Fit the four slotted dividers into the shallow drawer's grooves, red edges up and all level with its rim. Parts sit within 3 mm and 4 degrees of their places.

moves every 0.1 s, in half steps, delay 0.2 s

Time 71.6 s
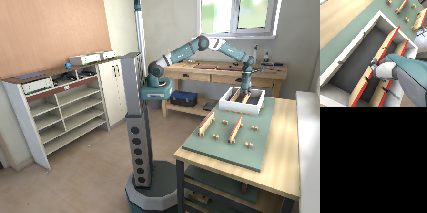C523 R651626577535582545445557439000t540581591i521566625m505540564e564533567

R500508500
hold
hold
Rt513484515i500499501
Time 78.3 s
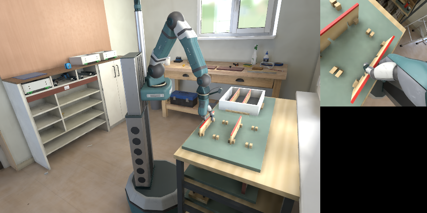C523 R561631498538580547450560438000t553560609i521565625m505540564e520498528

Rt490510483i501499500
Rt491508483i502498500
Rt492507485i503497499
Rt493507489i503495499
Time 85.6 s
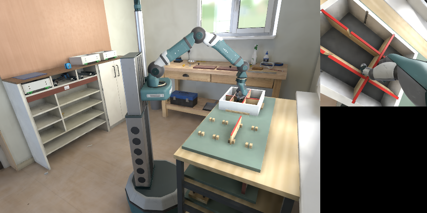C523 R623629560452579540559562448000t560548611i524564626m505540564e556519557

Rt505504497i495501500
Ri495502500
Ri496501501
Rt496502502i500500501
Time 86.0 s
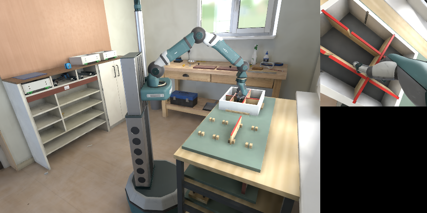C523 R623629561452579539559562448000t577539608i520565625m505540564e556519557

Rt493502504i503499500
Rt492503504
R500498500t494502503
R500486500t496501502i501500500
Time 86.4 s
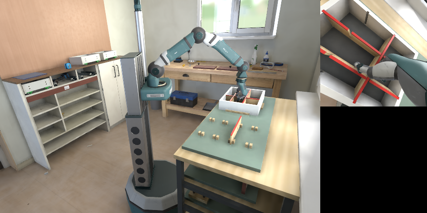C523 R623629561452579539559562448000t572541610i520565625m505540564e556519557

R500470500t498501501
R500444500i501500501
R500428494500498500500i501500501
R499436477500488500500
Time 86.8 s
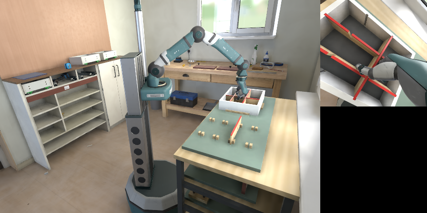C523 R623625560452579539559562448000t567543613i521565625m505540564e555518557

R496456453500478500500
R492478418502464501500i499500499
R487492389502450501500t499500500
R481500366503440499500
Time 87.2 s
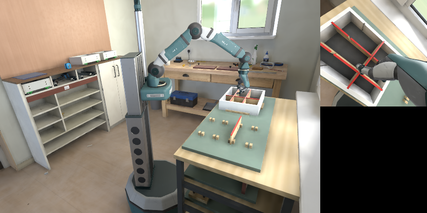C523 R622613554449579534565562455000t567543613i522565626m505540564e551513555

R473502353503436499500
R466500349503434499500
R460500347501434498500
R455500348501432498500
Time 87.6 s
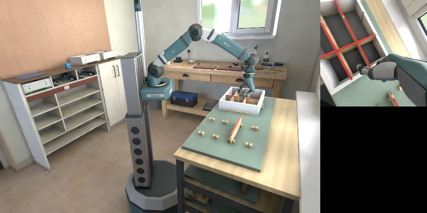C523 R617613524439579511578562486000t566543613i521565625m505540564e550514544

R449500348501432498500
R444500351501432498500
R439500353501434498500
R435500360500434500500
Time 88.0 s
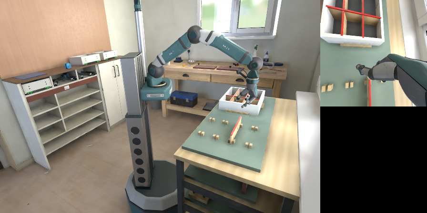C523 R607613491442580482576561524000t566543613i521565625m505540564e547516530

R436500369500438500500
R445502395500450500500
R457506424498462499500
R476510457498478499500
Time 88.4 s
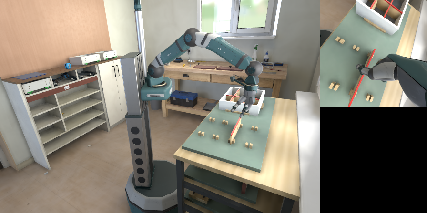C523 R594613462456580459558560555000t566543613i521565625m505540564e541519518

R489512482500490500500
R497510495500496500500
R500510500
R500506500
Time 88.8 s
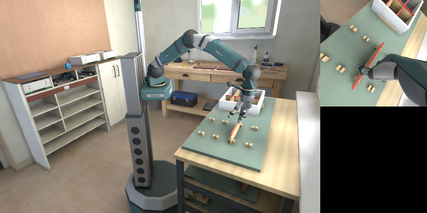C523 R590615454462580453550560562000t566543613i521565625m505540564e539521513

hold
hold
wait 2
R499506502
R497514501
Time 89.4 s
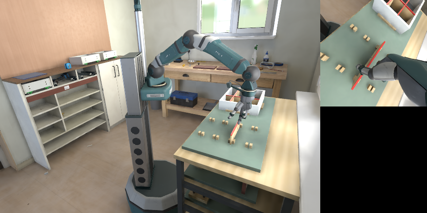C523 R590617453462580453550560563000t566543613i521565625m505540564e539521513

R497528501
R498538499
R500546500
R499550502
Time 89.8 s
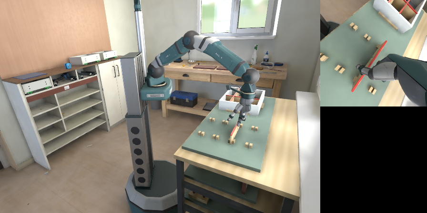C523 R589621454462580453550560563000t566543613i521565625m505540564e539522513

R497544503
R495532503
R495518503
R497506503
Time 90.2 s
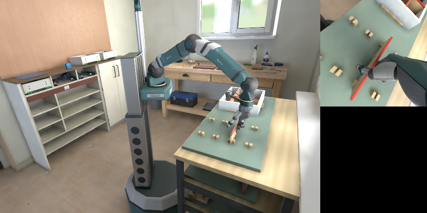C523 R589630454462580453550560563000t566543613i521565625m505540564e541526511

R499500502
hold
hold
Rt484523493
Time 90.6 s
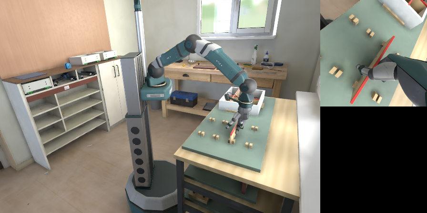C523 R588632454462580453550560563000t566543613i521565625m505540564e541527511

Rt479534485
Rt481531483
Rt488520482
Rt490512483
